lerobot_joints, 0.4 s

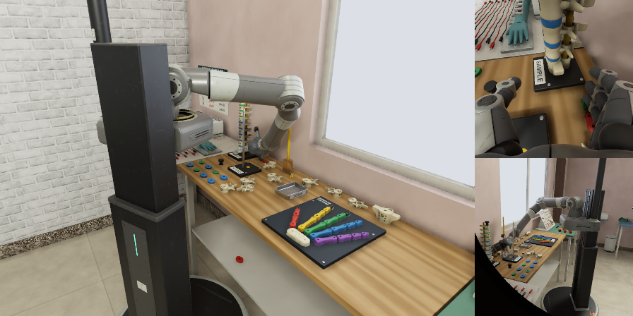R joints 53 92 48 93 30 20 -49, 686 78 60, 46 73 -50, 82 -57 -7, 127, tips 0 -76 176, 30 74 178, 0 74 178, -30 75 178. Torso joints 876. Base. Camera -665 -705 644, 78 50 -37, 54 -84 0
{"j1.pos": 52.8, "j2.pos": 91.6, "j3.pos": 47.7, "j4.pos": 92.5, "j5.pos": 29.5, "j6.pos": 20.3, "j7.pos": -48.7, "grip.pos": 83, "thumb_x.pos": 0.0, "thumb_y.pos": -76.4, "thumb_z.pos": 176.1, "index_x.pos": 30.3, "index_y.pos": 73.9, "index_z.pos": 178.0, "middle_x.pos": 0.0, "middle_y.pos": 73.6, "middle_z.pos": 178.1, "ring_x.pos": -30.3, "ring_y.pos": 74.6, "ring_z.pos": 177.6, "t1.pos": 875.7, "forward.pos": 0.0, "left.pos": 0.0, "turn_left.pos": 0.0}

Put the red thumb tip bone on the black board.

{"j1.pos": 52.5, "j2.pos": 91.1, "j3.pos": 47.1, "j4.pos": 92.7, "j5.pos": 29.8, "j6.pos": 20.8, "j7.pos": -47.8, "grip.pos": 83, "thumb_x.pos": 0.0, "thumb_y.pos": -75.8, "thumb_z.pos": 176.1, "index_x.pos": 30.3, "index_y.pos": 73.8, "index_z.pos": 177.9, "middle_x.pos": 0.0, "middle_y.pos": 73.5, "middle_z.pos": 178.0, "ring_x.pos": -30.3, "ring_y.pos": 73.6, "ring_z.pos": 178.2, "t1.pos": 875.5, "forward.pos": 0.0, "left.pos": 0.0, "turn_left.pos": 0.0}
